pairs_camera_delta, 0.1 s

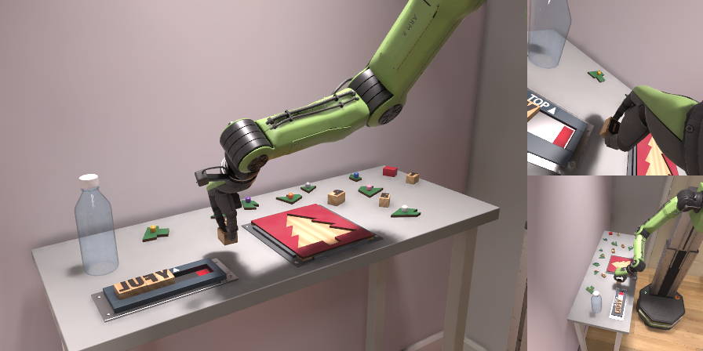R -71 102 994, 9 92 39, -44 -31 84, 17, tips 15 24 124, 15 69 125, 7 45 63, -10 43 56. Base. Camera 491, -3 -94 -33

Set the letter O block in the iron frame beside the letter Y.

position x=+1 y=-1 z=+0 rotation rx=-0.1 ry=+0.0 rz=+0.1 grip=-15 thumb thumb_x=+1 thumb_y=+12 thumb_z=-3 index index_x=+1 index_y=-12 index_z=-3 middle middle_x=+0 middle_y=+0 middle_z=+0 ring ring_x=+0 ring_y=+0 ring_z=+0 | base forward=+42 left=+1 turn_left=+2.8
